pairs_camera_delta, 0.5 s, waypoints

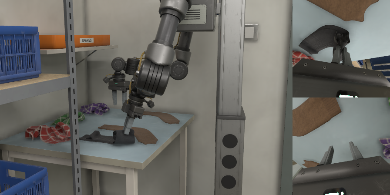R -141 30 1800, 1 98 18, -83 -9 55, 50. L -84 139 1420, -32 94 11, 41 24 -88, 8. Base. Camera 1236, -1 -98 -18

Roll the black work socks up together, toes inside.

R: position x=+0 y=+0 z=+0 | L: position x=-18 y=-6 z=+29 rotation rx=-14.7 ry=-8.0 rz=-12.1 grip=-2 | base forward=+0 left=+0 turn_left=+0.0
